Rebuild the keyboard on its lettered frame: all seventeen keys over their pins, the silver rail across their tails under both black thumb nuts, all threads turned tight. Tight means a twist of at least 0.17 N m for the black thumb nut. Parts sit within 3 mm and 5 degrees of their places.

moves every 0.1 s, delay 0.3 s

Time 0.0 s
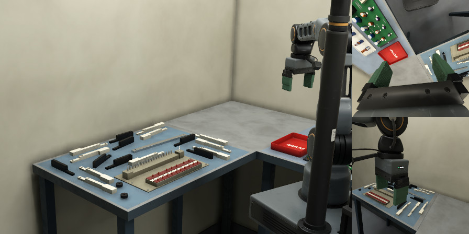C518 R611605684500600500414500449094e616547599

hold
R500497500
R500491500e500491500
R500483500e500482500
R500476500e500477500
R500474500e500478500
R500476500e500479500
R500478500e500479500
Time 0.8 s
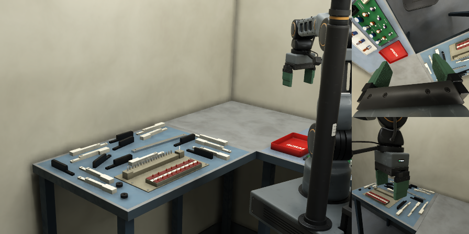C518 R611600684500600500414500449094e616543599

R500479500e500479500
R500481500e500479500
R500487500e500480501
hold
hold
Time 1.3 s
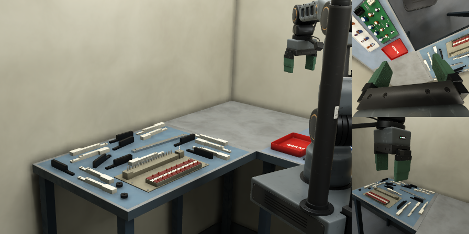C518 R611587683500600500414500449094e616532599

hold
hold
hold
B501500502
B503500510
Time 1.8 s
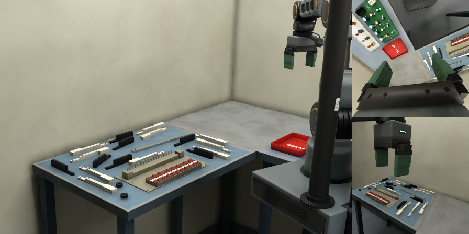C518 R611585683500600500414500449094e616527599

B506500524
B509500540
R499500500 B513501553
B516501563
R498500500 B518501570
B519501574
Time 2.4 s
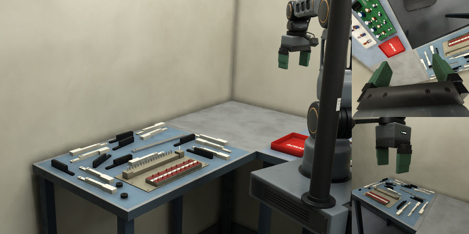C518 R603585684500600500417500444094e613527601

B519501578
B519502577
B518501572
B517501565
B514501554
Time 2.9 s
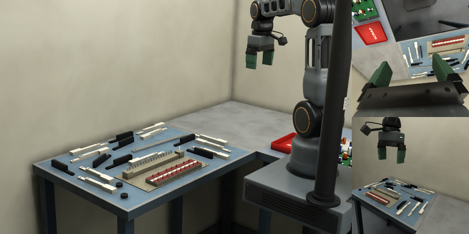C518 R571585683500600500434500425094e602527605

R501500500 B511501544
B508501530
R501500501 B504500515
B505500502
B514500489
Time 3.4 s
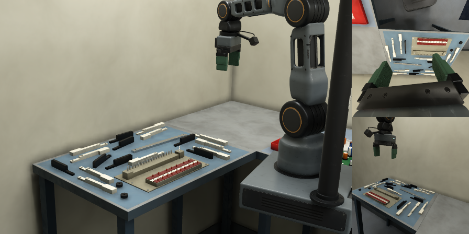C518 R544585675501600500453500412094e592527606

R500500501 B528500479
R498501502 B542499468
B553498461
B559498457
R500500501 B562498457
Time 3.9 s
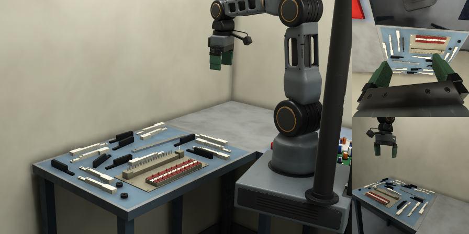C518 R538585678500600500453500412094e586527609

B562498457
B558498459
B550498465
B538499473
B525499483
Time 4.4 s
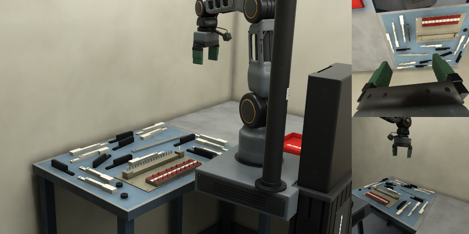C518 R526585703500600500440500420094e563527627

R500499498
hold
hold
hold
hold
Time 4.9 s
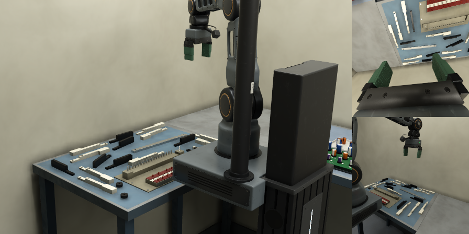C518 R520586719501600499433500425094e550527640

hold
R501500500
hold
hold
hold
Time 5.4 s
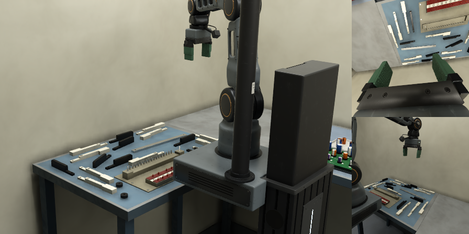C518 R520585718500600500434500425094e551527639

R498505503500497500460
R495512508500494500460
R489526516500488500460
R485538523500482500460
R480546529500477500460
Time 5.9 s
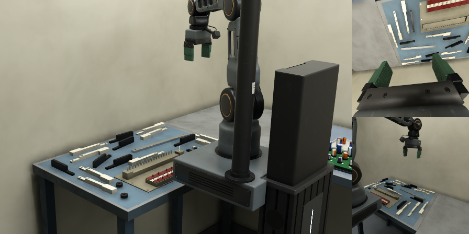C518 R520587719500600500436500423094e550527640

R477547533500474500460
R475547534501473500463
R475547533501473500500
R474547532501473501500
R474548532501473501500
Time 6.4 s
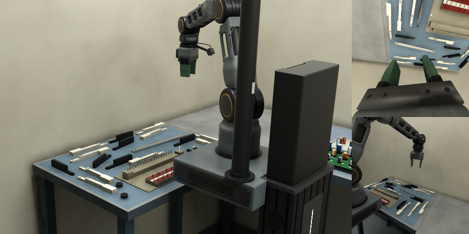C518 R510608732501600499468499405050e543531656

R473548533501473500500
R472547532500473500500
R471548531500472501500
R471547530501473501500
R470547530501473501500
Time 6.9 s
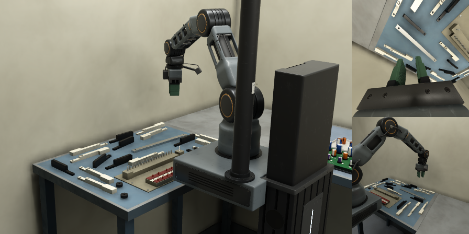C518 R496633749501600500517500401026e532546678

R469547529501473500500
R472547527501476500500
R475545523501479501500
R482538516501485501500
R489528510501491500500
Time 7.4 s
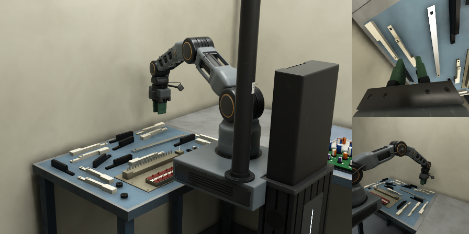C518 R480658764501600499561499421026e520573694

R495513505501496500500
hold
hold
R500500500
B501500500
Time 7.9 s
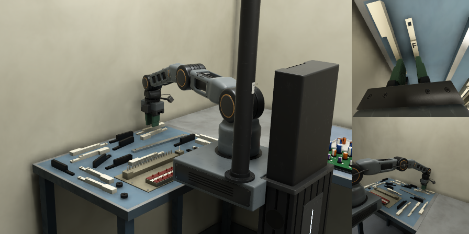C518 R474673770500600500575500434026e515599699

B508500500
B518500500
B523500502
B516500507
hold
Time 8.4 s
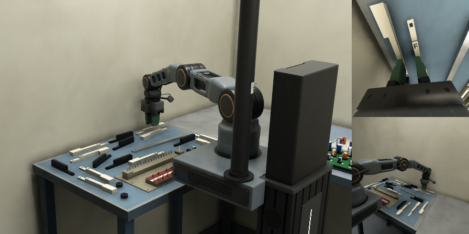C518 R473672772500600500575500434026e514599700

hold
hold
hold
hold
hold
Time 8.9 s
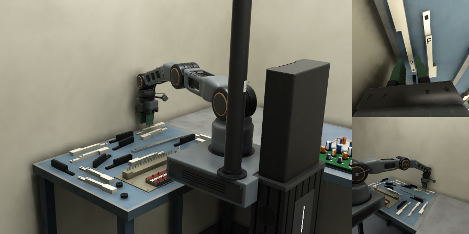C518 R467672774500600500576500435026e509599704

hold
hold
hold
R498505498
R497510497500501500500
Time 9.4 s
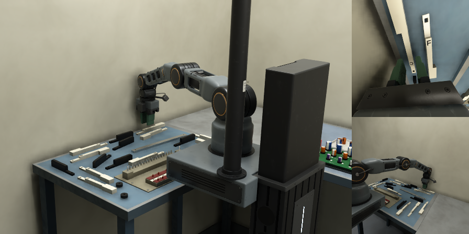C518 R468673775500600500575500434026e509599704

R498515497
R499516499
R500515500
R500510500
hold
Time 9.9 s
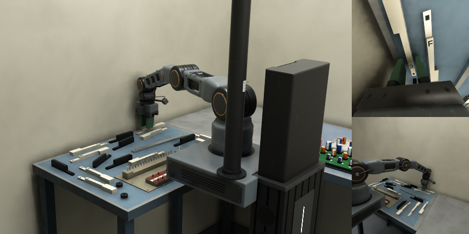C518 R467677774500600500575500433026e509601704

R500501500
R500500500500500500474
hold
hold
hold
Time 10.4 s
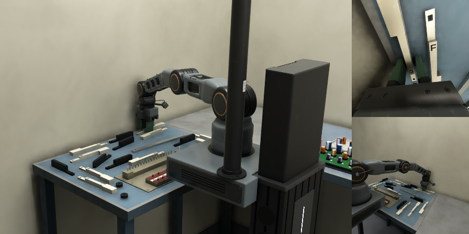C518 R467681774500600500575500433026e509605704

hold
hold
hold
hold
hold
hold
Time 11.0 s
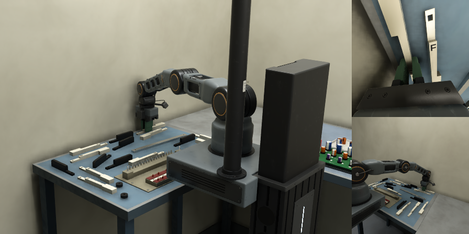C518 R467681774500600500575500434012e509604704

R495485493500502500500
R490469484500505500500
R482458469500510500500
R477460455500514500500
R472473442500518500500
R472489434499520500500
R476500431499521499500
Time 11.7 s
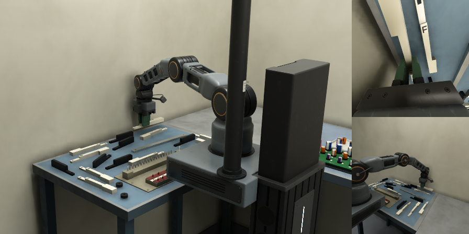C518 R463670767500600500569500428012e507589701

R479501431499522500500
R483500430499522500500
R488500432499522500500
R493501433500522500500
R497501434500521500500
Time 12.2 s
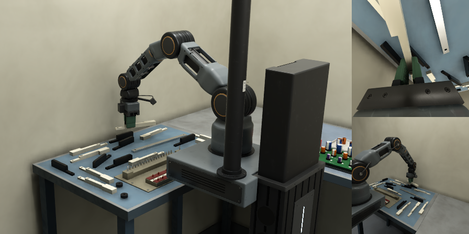C518 R451663733500600501540500408012e501565684

R500500435499521500500
R504500437499522500500
R508501439499522500500
R511501440499522500500
R515500443499521500500
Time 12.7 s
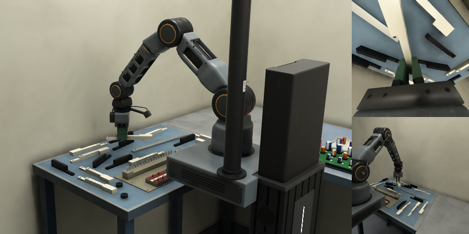C518 R449663698500600501502501400012e499552667

R518500445500521500500
R521500448500522500500
R523502451499521500500
R524507458499519500500
R522512466499517500500
